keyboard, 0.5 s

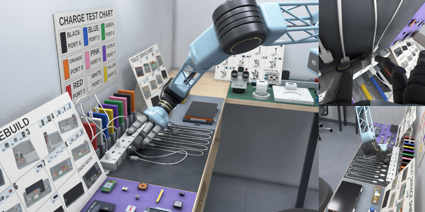R -85 543 989, -57 61 -55, 8 -62 -78, 11, tips 0 -16 176, 30 125 157, 0 18 179, -30 124 157. Base. Camera 574, 0 36 93, 100 -1 0

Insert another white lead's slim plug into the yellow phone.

> x11 thumb 0 21 -13 index 0 -9 8 middle 0 -33 -21 ring 0 -9 8
